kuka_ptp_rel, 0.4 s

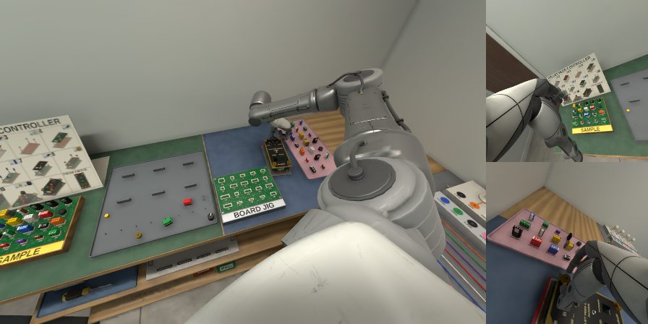R joints 51 77 -76 93 72 -97 160, 519 -612 58, 0 0 -100, -63 -78 0, 15, tips 16 29 122, 18 73 123, 7 47 73, -11 45 65. L joints 51 73 -16 127 73 -99 54, 579 345 417, 0 0 -100, -100 0 0, 104, tips 9 10 133, 25 -112 135, 6 -113 135, -11 -113 131. Torso joints 826. Base. Head -39 48. Camera 116 -50 642, 51 -42 -75, -63 -77 0

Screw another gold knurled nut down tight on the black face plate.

R: PTP_REL {A1 -2.90, A2 7.74, A3 -5.07, A4 12.54, A5 -18.97, A6 15.26, A7 -20.14}
R: GRIP(14.7)
R: SET_index({index_x -0.3, index_y -0.9, index_z 0.1})
R: SET_middle({middle_x 0.0, middle_y -0.2, middle_z 4.0})
R: SET_ring({ring_x 0.0, ring_y -0.7, ring_z 3.6})
L: PTP_REL {A1 -0.07, A2 0.03, A3 0.03, A4 0.11, A5 -0.01, A6 0.02, A7 0.06}
